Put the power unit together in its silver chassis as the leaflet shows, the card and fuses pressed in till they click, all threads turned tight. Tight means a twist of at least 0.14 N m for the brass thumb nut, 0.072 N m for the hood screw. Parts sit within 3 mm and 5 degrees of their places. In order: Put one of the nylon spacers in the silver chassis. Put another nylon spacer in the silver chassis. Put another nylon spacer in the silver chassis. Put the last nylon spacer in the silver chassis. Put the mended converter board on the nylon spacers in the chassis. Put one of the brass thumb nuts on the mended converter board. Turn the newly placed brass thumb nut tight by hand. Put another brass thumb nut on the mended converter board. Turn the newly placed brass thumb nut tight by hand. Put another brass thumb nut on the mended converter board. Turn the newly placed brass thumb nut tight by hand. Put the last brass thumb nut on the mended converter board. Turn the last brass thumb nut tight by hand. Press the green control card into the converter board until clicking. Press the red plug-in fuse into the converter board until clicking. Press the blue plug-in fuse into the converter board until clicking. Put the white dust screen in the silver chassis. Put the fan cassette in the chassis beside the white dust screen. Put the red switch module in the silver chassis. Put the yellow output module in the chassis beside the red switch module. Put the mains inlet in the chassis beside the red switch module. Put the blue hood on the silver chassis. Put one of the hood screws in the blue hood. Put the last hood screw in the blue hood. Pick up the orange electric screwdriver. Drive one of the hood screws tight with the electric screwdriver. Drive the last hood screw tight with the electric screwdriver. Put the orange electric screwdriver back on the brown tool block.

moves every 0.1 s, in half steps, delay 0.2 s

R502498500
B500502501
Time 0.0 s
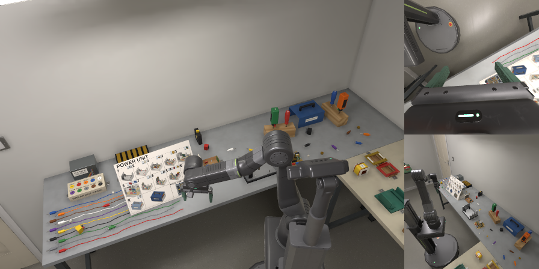C541 R469800478500600500401500513110e549699457

B500508505
B501517510
R500502502 B502527515
B502535519
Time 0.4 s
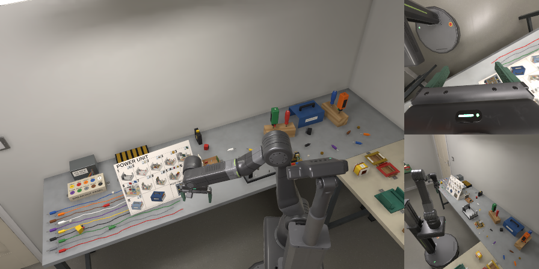C541 R467799477500600500401500512110e548699457

B502543523
B501549527
B501555531
B502560534
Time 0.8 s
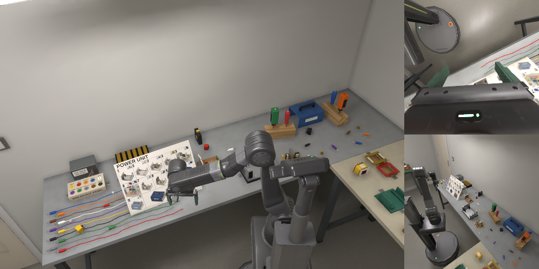C541 R449800473500600500400500506110e533699458

B502565536
B502568538
B502570540
B502571540
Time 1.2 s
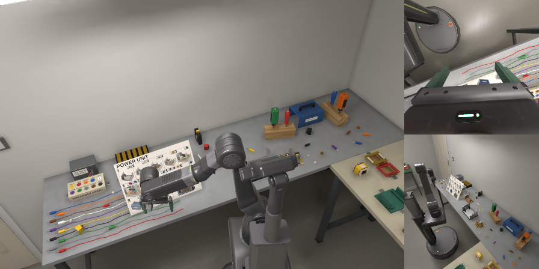C541 R420800464500600500400500496110e506699457

B501572540
B501571539
B502568538
B502564537
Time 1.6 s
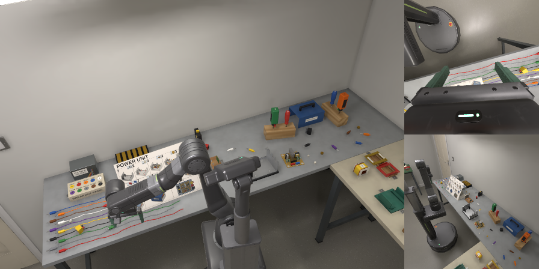C541 R388800449500600500401500484110e475699453

B502560534
B502555531
B502549527
B501542524
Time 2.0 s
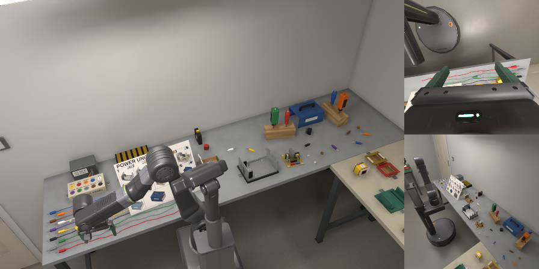C541 R362800433500600500404500474110e447699445

B501535520
B501527515
B501518510
B501509505
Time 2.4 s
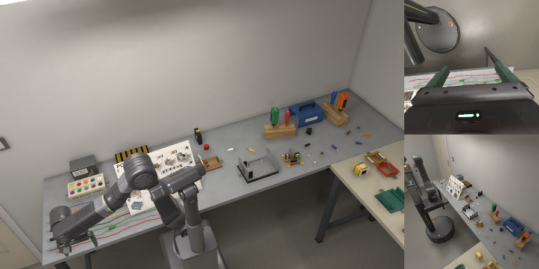C541 R346800421500600500406500467110e428699439

hold
hold
hold
hold
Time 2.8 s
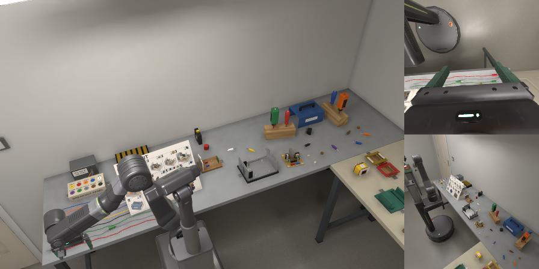C541 R343800419500600500406500466110e423699437

hold
hold
hold
E490503
E465509
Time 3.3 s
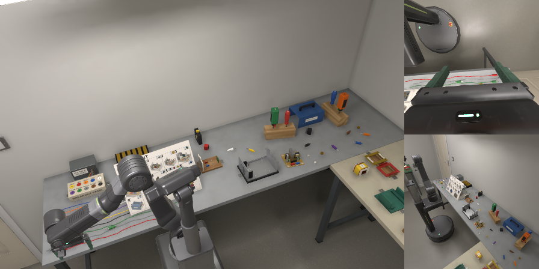C541 R343800419500600500406500466110e423699437

E433518
E409524
E404526
E421521
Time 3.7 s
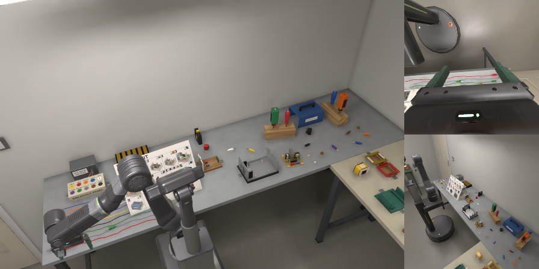C541 R342800419500600500406500466110e423699437

hold
hold
hold
hold
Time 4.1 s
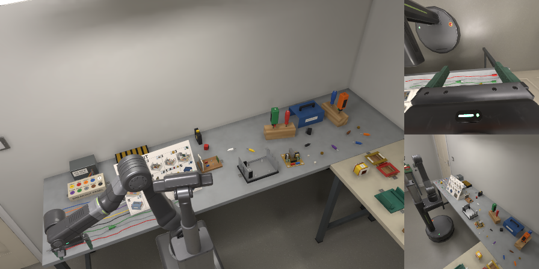C541 R342800419500600500406500466110e423699437

hold
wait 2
R501502510500502500460
R500506522500506500460
R500514542500514500460
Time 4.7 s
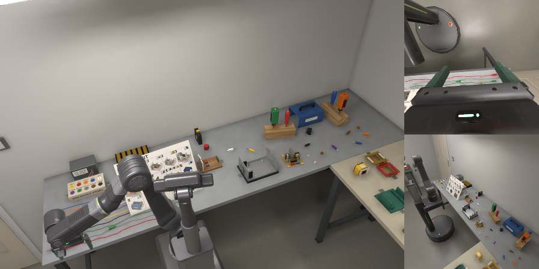C541 R342800419500600500406500466110e423699437

R499520560500520500500
R497528584500526500460
R497536602500530500460
R496540614500536502462
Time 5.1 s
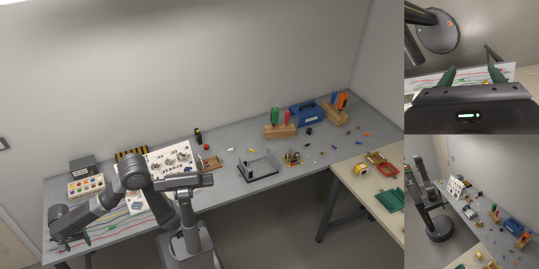C541 R342803429500600500403500477070e422699438

R496542620500538502500
R496542622502538500500
R498544624502538500500
R496544624502540500500
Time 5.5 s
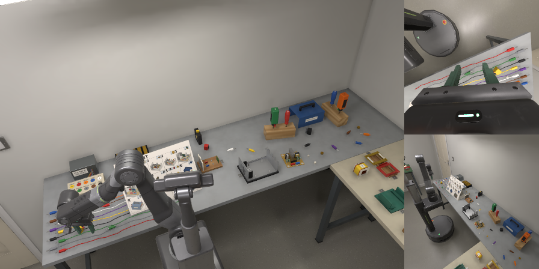C541 R341812453500600499400500503040e417700444

R496544624502540500500
R496544624502538500500
R496544624500538500500
R496542622500540500500
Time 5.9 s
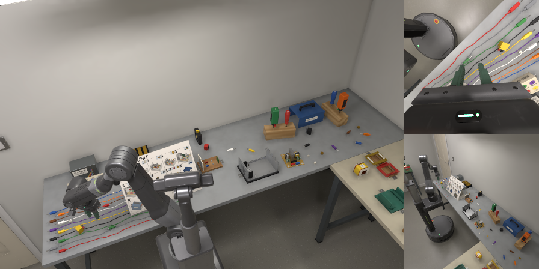C541 R340822479500600500405500532032e408704453

R496544622502540500500
R496544622502538502500
R496542622502538502500
R496540618502538500500
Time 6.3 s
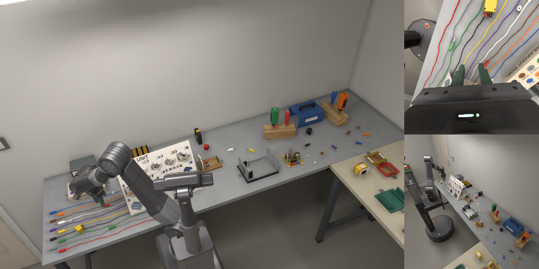C541 R339831505500600499418501557032e398710466

R497538610502536500500
R496534596502530500500
R497530580502524500500
R499532556502518500500
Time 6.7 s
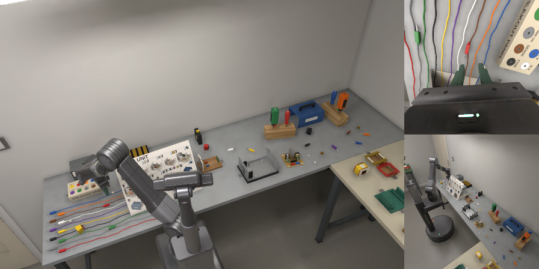C541 R337840530500600499436500577032e390719481

R501534534502512500500
R501528516
R501518506500502502500
R502508500
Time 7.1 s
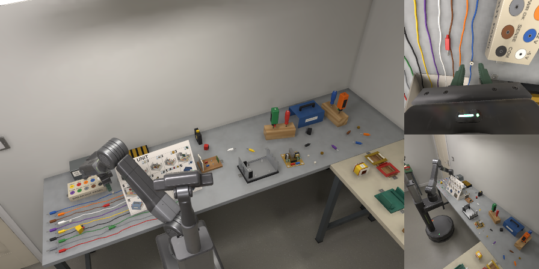C541 R337848541500600500446500584032e386727490

hold
hold
hold
hold
hold
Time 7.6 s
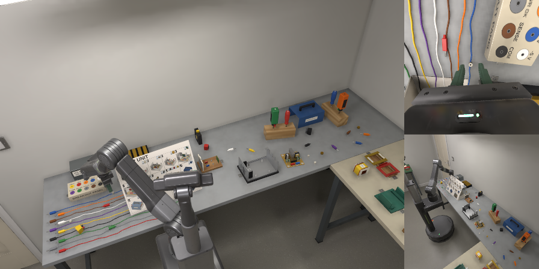C541 R337849541500600500446500584032e385728491

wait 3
R504496498
hold
hold
R502498498
hold
R504500498500500500492
R508508501
R512518501
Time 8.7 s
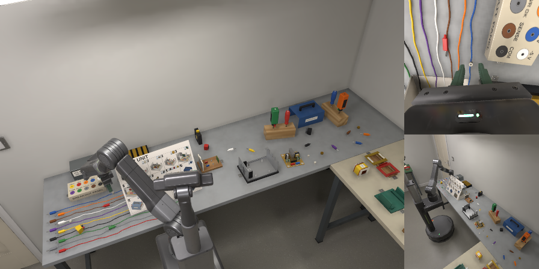C541 R337849541500600500446500584032e385728491

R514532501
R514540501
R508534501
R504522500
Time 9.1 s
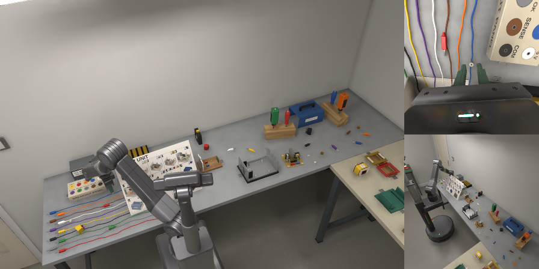C541 R339853541500600500446500584024e384730492

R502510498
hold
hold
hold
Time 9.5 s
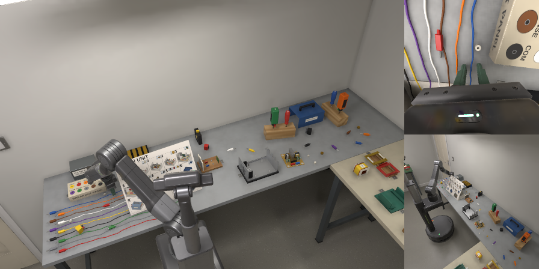C541 R340859541500600500446500584024e382733494

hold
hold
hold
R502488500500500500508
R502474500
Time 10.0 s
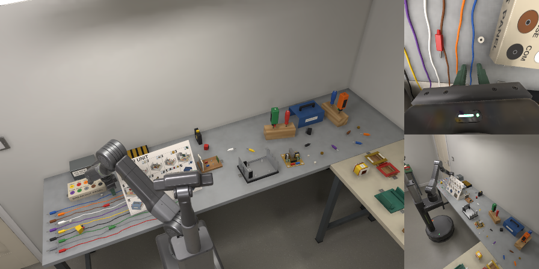C541 R340859541500600500446500584024e382733494

R504454500
R502442498
R498442498500490500500
R492452497500476500500
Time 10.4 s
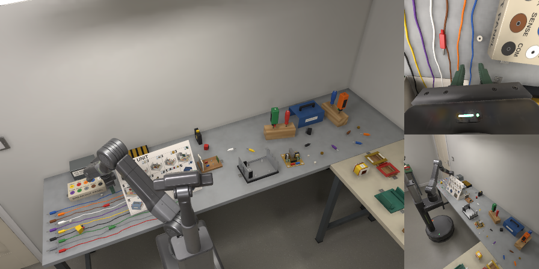C541 R340852541500600500446500584032e384730493

R484474497500454500500
R477492492500430500500
R471500491500412500500
R467500491500402500500
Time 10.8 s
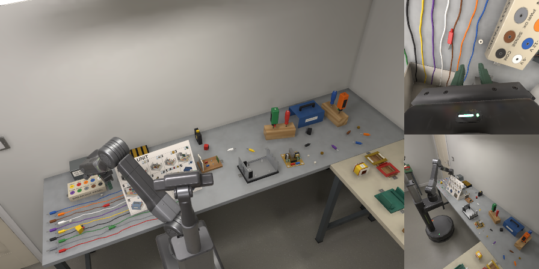C541 R337845541500600500427500569032e387726490

R467502491500402500500
R469504491500408502500
R475504492500422502500
R480504494500436500500
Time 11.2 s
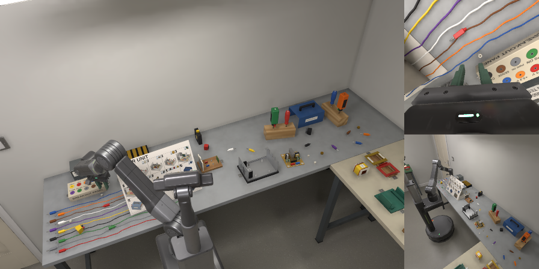C541 R330845539500600500401500514032e383729489

R486502497500456500500
R492502497500474500500
R498500498
hold
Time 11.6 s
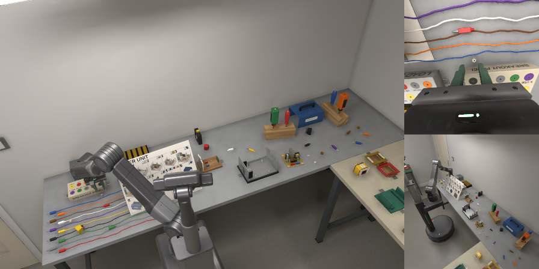C541 R325846538500600500406500465032e380731489

hold
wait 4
R502504498500498502492
R500514498
R498530498
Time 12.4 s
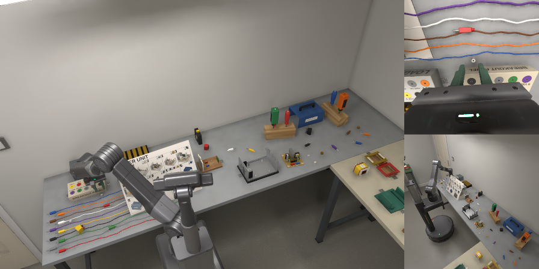C541 R325847538500600500407500463032e380732489

R496540498
R498542498
R500536498502500500500
R502526498
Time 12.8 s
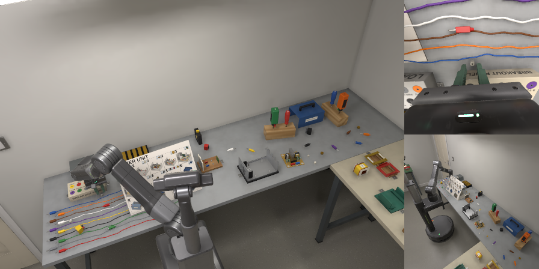C541 R324854538500600499408499462024e377735490

R500516498
hold
hold
hold
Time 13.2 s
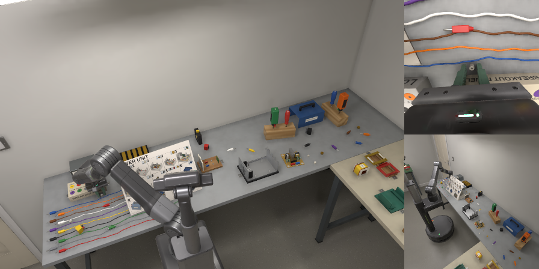C541 R324859538500600500408500462024e375738491

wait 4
R504498500500500500476
hold
R502498498
hold
hold
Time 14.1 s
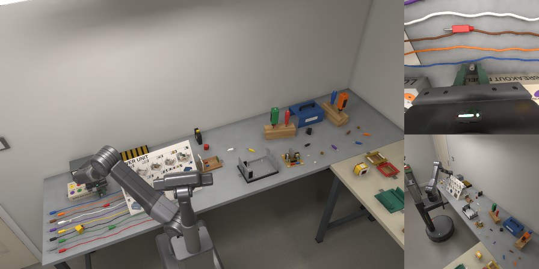C541 R324859538500600500408500462024e375738491

hold
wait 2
R502488500
R502474500
R502450498
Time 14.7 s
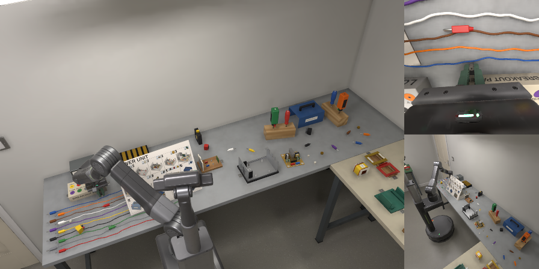C541 R324859538500600500408500462011e375738491

R506432499
R518420504500496500500
R533416511500494500500
R559414519500490500500
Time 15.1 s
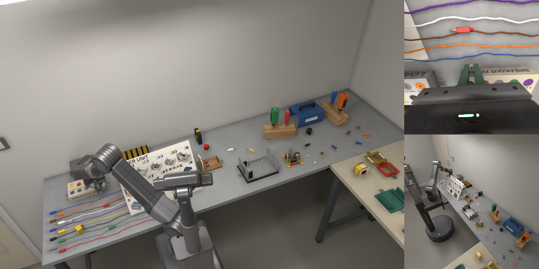C541 R324848538500600500408500461011e378733489

R582416527500484500500
R596414530500480500500
R600414531500480498500
R602414529500480498500
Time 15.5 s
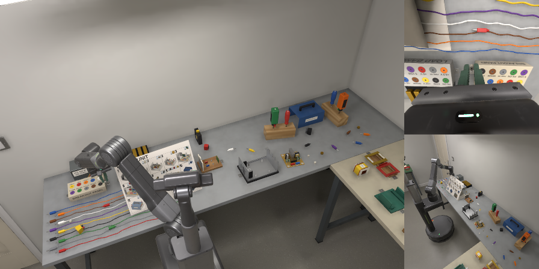C541 R338830543499600500412499453011e390722487

R604414529500480498500
R606416527500480500500
R606418527500480500500
R608418525500480498500
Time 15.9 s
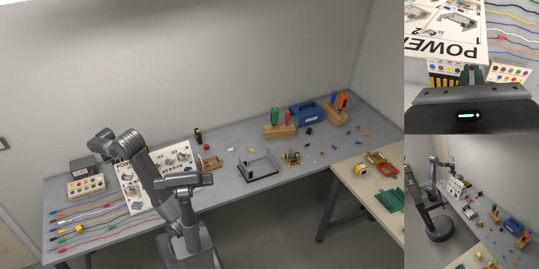C541 R359812549500600500420500440011e407710485

R608420525500478498500
R612428524500478498500
R618440524500478500500
R625458523500476500500
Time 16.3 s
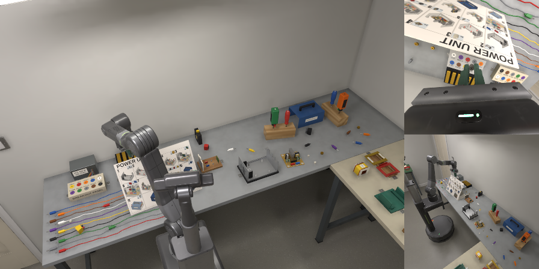C541 R382795555499600500430500428011e423703480

R631476521500474498500
R635488519500474498500
R635496517500474498500
R633498515500474498500
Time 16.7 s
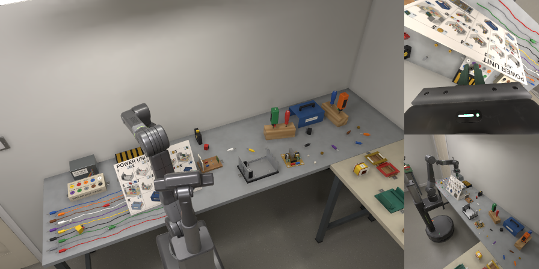C541 R409787560499600500445499417011e435699476

R629500515500474498500
R619504512500476498500
R612512507500478498500
R610528503500478498500
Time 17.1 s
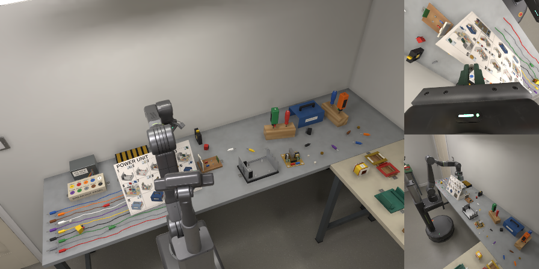C541 R436787563499600500461499408011e443698476

R614540502500478500500
R620548502502478500500
R624550501502476498500
R627550499500476498500
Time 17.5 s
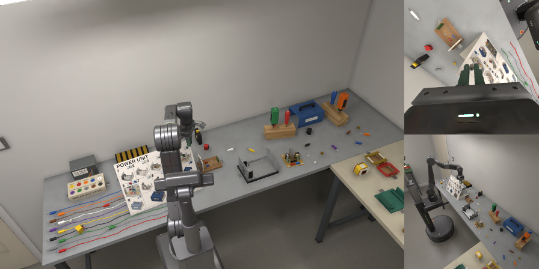C541 R461793564499600499477499403011e448699479

R625550498500476498500
R625548497500476498500
R625546493500476498500
R625546489500476498500
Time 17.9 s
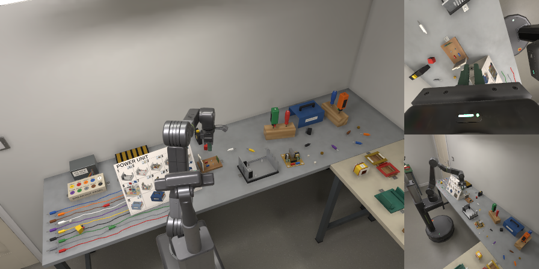C541 R487804564499600500495500400011e456702487

R626546487502474498500
R626546487502474498500
R624546486500476498500
R620544486500478498500
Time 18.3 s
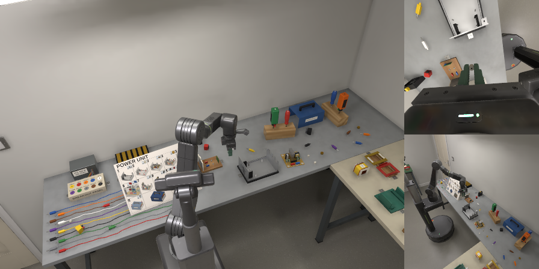C541 R511813562499600500511500401011e468707495

R609540487500478500500
R593538488500482500500
R573540492500486498500
R543554494500492498500
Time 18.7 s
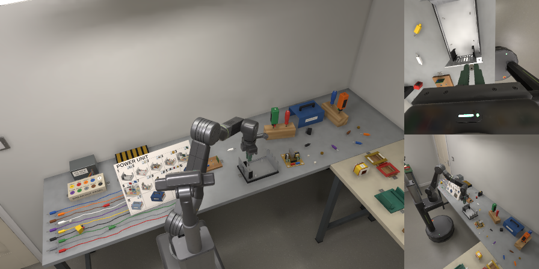C541 R539823559499600499529500404011e483715502

R518568498502496498500
R504576498
R500574498
R498566498
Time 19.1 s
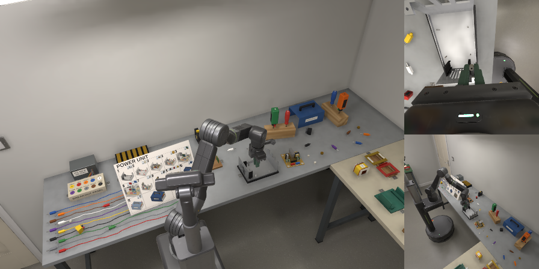C541 R548836559500600500534500406011e492722507

R498556498500500500500
R498538498
R498522498
R498508498
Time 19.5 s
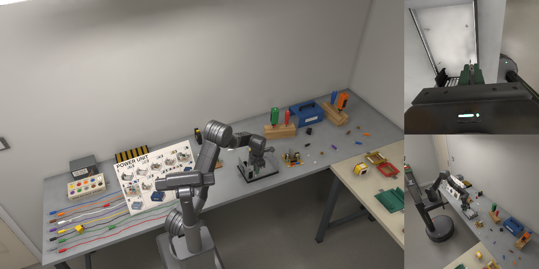C541 R548850558500600500534500406011e496728513

hold
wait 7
R496498498
hold
hold
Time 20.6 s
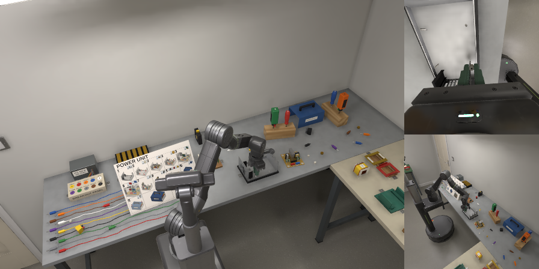C541 R548852558500600500534500406011e497730514

R498500500
hold
hold
hold
